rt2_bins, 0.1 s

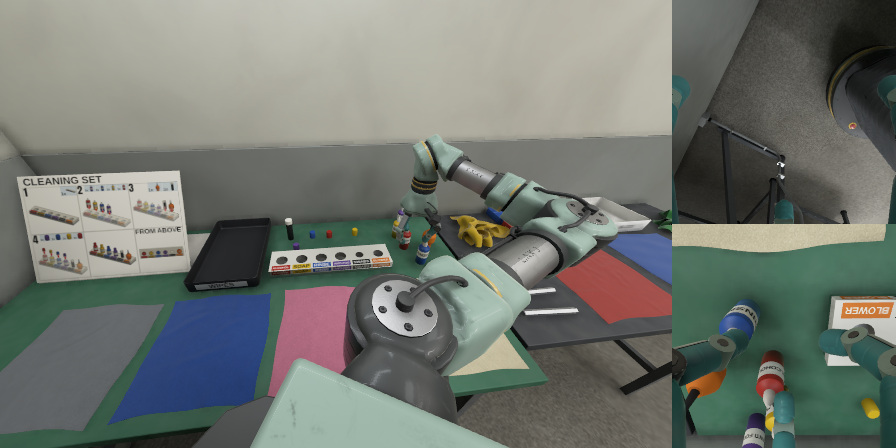R 33 -651 106, 0 0 -100, 100 -6 0, 61, tips 0 -38 147, 33 19 146, -33 19 146. L 524 330 238, 0 0 -100, 0 -100 0, 142, tips 0 82 147, 71 -41 147, -71 -41 147. Base. Head -69 35. Camera 54 -83 518, 29 -76 -58, -93 -36 0

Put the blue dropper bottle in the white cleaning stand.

0 122 126 129 128 128 128 145 128 128 128 128 128 128 128 128 128 128 128 128 128 128 128 0 128 128 128 128 128 128 128 128 128 128 128 128 128 128
